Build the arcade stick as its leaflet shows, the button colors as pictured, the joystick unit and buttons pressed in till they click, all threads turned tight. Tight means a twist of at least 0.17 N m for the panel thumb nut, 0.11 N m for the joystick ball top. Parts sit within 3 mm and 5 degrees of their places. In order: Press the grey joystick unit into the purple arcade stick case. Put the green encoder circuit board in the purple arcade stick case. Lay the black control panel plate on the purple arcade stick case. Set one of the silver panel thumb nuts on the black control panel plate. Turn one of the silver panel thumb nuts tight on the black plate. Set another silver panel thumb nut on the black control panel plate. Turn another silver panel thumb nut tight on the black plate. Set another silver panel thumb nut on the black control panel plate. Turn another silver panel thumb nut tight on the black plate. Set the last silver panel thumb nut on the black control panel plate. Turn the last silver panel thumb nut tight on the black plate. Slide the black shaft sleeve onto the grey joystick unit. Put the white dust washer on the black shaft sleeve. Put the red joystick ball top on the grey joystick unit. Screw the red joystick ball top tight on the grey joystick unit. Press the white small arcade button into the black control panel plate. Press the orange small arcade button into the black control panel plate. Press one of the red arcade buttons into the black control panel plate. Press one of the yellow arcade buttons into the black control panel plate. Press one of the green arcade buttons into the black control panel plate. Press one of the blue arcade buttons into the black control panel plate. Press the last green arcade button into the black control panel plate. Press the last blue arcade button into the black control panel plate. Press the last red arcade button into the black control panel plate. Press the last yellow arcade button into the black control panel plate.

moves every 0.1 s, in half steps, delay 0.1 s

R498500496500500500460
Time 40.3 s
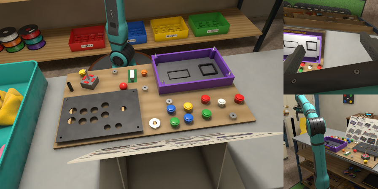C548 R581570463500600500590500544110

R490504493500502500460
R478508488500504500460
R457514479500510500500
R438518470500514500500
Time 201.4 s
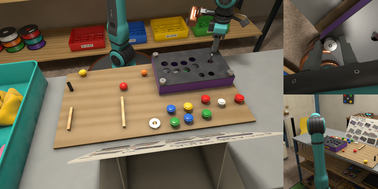C548 R571632431500600500468500405035

hold
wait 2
R500486497
R497468497
R487448493500492500500
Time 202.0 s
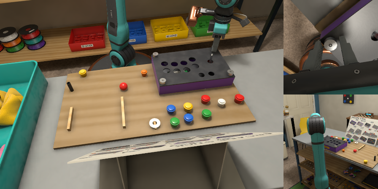C548 R571630431500600500468500405035

R470436489500482500494
R438432481500470500500
R410438474500460500500
R383450468500454500500
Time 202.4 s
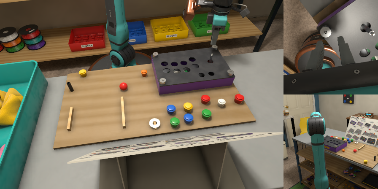C548 R564620429500600500481500402029

R368464463500452500500
R360476461500452500500
R355484459500452500500
R351492461500452503500
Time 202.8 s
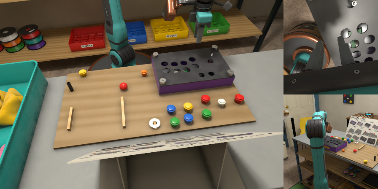C548 R543615423501600500507500400029

R350498460500452503500
R350502460499452501500
R351506458499452501500
R351508458499452501500
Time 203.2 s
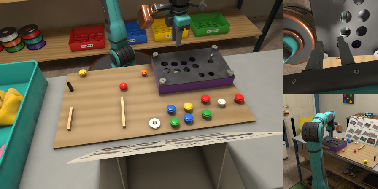C548 R520614418501600500533500406029

R351512458499450501500
R350514460499450501500
R350516460499450501500
R351516461499452501500
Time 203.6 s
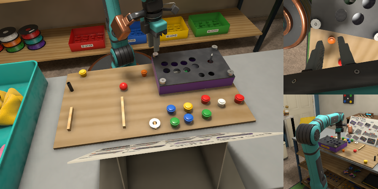C548 R496616412502600500557499418029

R351518458499452504500
R351522458499452504500
R351524458500452503500
R351524458499452501500
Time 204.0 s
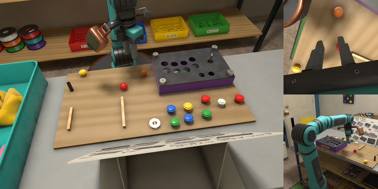C548 R474618406501600500577499436029

R353524459499450501500
R351526461499450501500
R351528461499450501500
R351530458500452503500
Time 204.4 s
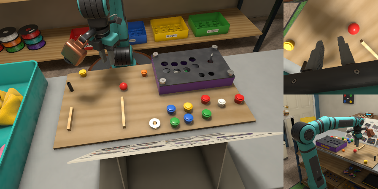C548 R451622400501600500591499459029

R353532459500452503500
R355534459500452503500
R361536462499450501500
R377538466499450501500
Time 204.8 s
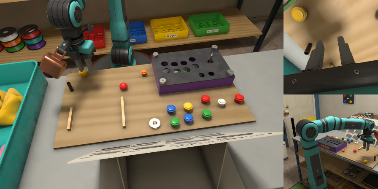C548 R428626394501600500599499484029

R394536470499452501500
R420534478500460503500
R444530484500470503500
R468520490500482503500
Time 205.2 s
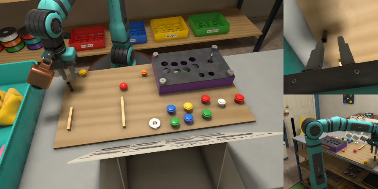C548 R414631390501600500600499508029

R484512494
R493506496500496500500
hold
hold
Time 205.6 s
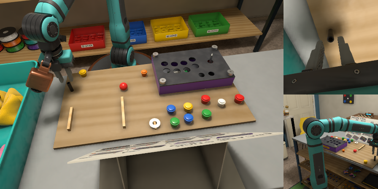C548 R412633390500600500599500512029

hold
R500512497
R500522497
R500532497
R500538497
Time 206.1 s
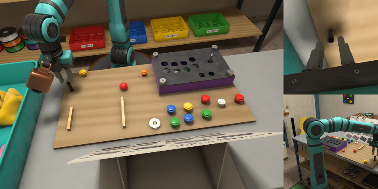C548 R412634390500600500599500512029

R500536497
R500530497
hold
R499510499
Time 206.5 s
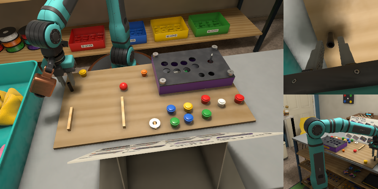C548 R412639390500600500599500512029

hold
hold
hold
R500502497500500500472
hold
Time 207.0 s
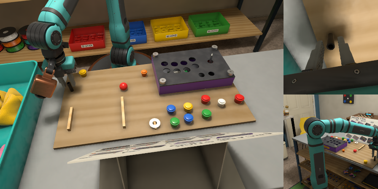C548 R412640390500600500599500512028

hold
hold
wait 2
R499488499
R501472499
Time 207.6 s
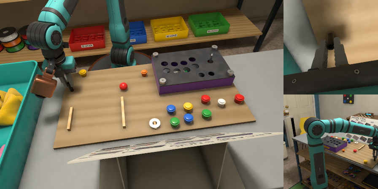C548 R412640390500600500599500512014

R517462499
R538458503
R570460507
R594464510
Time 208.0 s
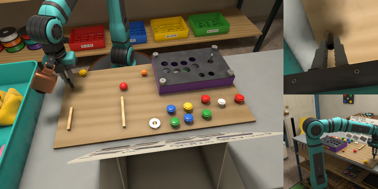C548 R417633391500600500599500512014

R617466515
R631470514
R639472517
R642472517
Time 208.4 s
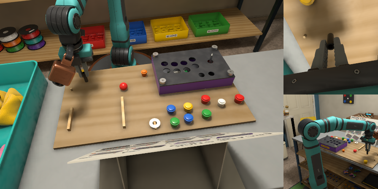C548 R437628393499600500599501512014

R644474518
R644474518
R645476519
R647478518
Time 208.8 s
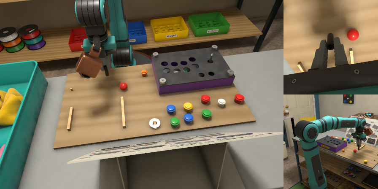C548 R459623396499600500599501512014

R647478518
R647478518
R647480518
R647480518
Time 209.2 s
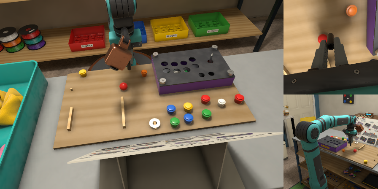C548 R479620399499600500599501512014

R647482518
R647482518
R648482516
R648484516
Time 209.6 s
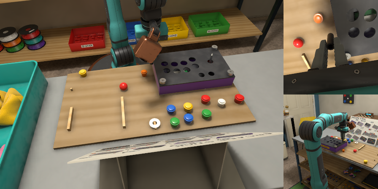C548 R505616402499600500599501512014

R649484518
R649486518
R649486518
R648490516
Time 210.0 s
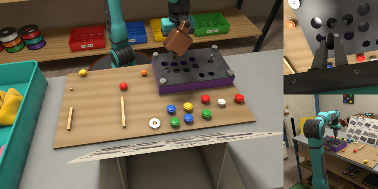C548 R529613405499600500599501512014

R645490517
R639494517
R624498516
R605502513
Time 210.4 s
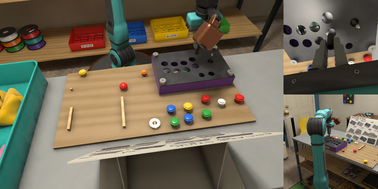C548 R550612408500600500599501512014

R580508508
R558512505
hold
R517508499
